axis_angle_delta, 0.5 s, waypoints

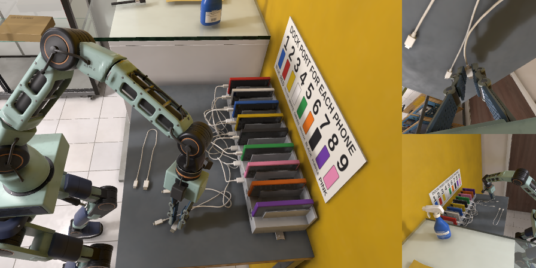R 493 -193 41, -19 -30 -94, 85 -53 0, 15. Base. Camera 502 -477 802, 9 61 -79, 99 -10 4

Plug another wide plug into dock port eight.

position: 4.0 1.6 0.3; rotation: 0.01 0.00 1.00 32.0; gripper: 0.0
base: 0.0 0.0 0.0
